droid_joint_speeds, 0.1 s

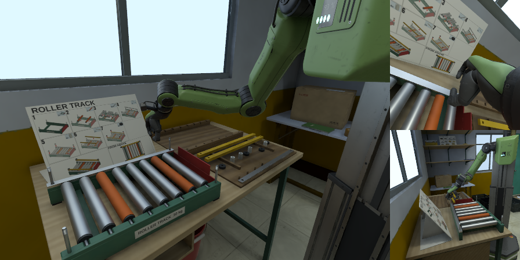R joints -1 35 104 -87 71, 438 -433 138, 1 -1 -100, 42 -91 1, 18, tips 17 24 106, 17 70 107, 6 44 74, -10 40 66. Torso joints 843. Base. Camera 364 308 445, -11 -93 -34, -99 11 4

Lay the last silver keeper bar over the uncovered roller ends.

[0.01, -0.02, -0.02, -0.01, -0.02, 0.82, 0.000, 0.000, 0.000, 0.000, 0.000, 0.000, 0.000, 0.000, 0.000, 0.000, 0.000, 0.000, 0.000, -0.233, 0.005, -0.52]
